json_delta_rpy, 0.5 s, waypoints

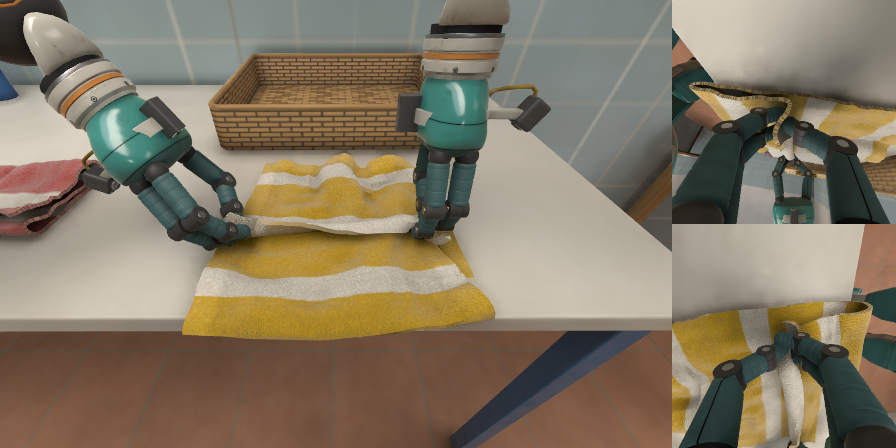R 431 -103 34, -16 -1 -99, -99 0 16, 0, tips 0 -4 142, 12 -2 141, -12 9 146. L 421 111 35, -15 -58 -80, 99 -9 -12, 0, tips 0 6 142, 12 -6 145, -12 -9 145. Base. Head 0 42. Camera 192 0 248, 74 0 -67, 0 -100 0

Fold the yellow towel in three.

{"right": {"position": {"x": -20.1, "y": -0.9, "z": 27.0}, "rotation": {"roll": 0.0, "pitch": -1.1, "yaw": 0.0}, "thumb": {"thumb_x": 0.0, "thumb_y": 17.3, "thumb_z": -10.8}, "index": {"index_x": 0.0, "index_y": -6.8, "index_z": -3.5}, "middle": {"middle_x": 0.0, "middle_y": -19.8, "middle_z": -9.4}}, "left": {"position": {"x": -19.7, "y": 0.0, "z": 26.3}, "rotation": {"roll": -1.7, "pitch": -0.7, "yaw": 1.0}, "thumb": {"thumb_x": 0.0, "thumb_y": -17.5, "thumb_z": -10.2}, "index": {"index_x": 0.0, "index_y": 14.7, "index_z": -7.0}, "middle": {"middle_x": 0.0, "middle_y": 17.2, "middle_z": -8.4}}, "base": {"forward": 0.2, "left": -0.2, "turn_left": 0.0}}
